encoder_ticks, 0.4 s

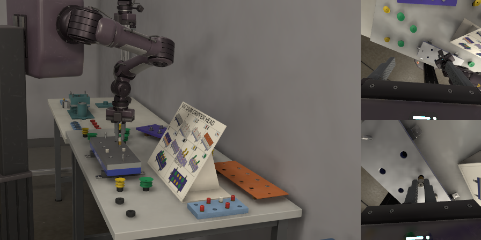R joints 75 8 -108 91 -70 -15 132, 367 25 110, -1 0 -100, 65 -76 -1, 13. L joints 146 28 -132 98 -75 45 148, 487 184 494, 0 0 -100, 0 -100 0, 110. Torso joints 928. Base. Camera -649 -1555 640, 63 74 -23, 77 -64 4
2897,2135,816,3082,1257,1872,3549,13,3708,2367,551,3166,1198,2563,3735,110,928,0,0,2048

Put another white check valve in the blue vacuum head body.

2888,2130,808,3070,1262,1865,3543,8,3708,2367,551,3166,1198,2563,3735,110,928,0,0,2048
